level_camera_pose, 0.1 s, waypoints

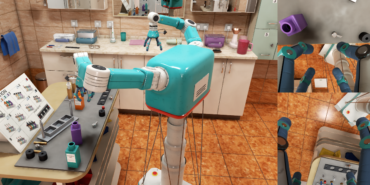R 106 549 1759, 0 100 0, -59 0 -81, 126, tips 0 -73 123, 72 0 123, 0 72 123, -72 0 123. L -281 634 1144, 1 100 0, -61 0 79, 55, tips 0 37 124, 31 0 124, 0 -31 124, -31 0 124. Base. Camera 868, 0 47 88, 100 0 0
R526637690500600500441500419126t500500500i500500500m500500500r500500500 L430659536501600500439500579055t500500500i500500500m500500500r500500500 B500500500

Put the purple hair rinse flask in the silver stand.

L425666525500600499425501566040t500494498i488500497m500512497r512500497
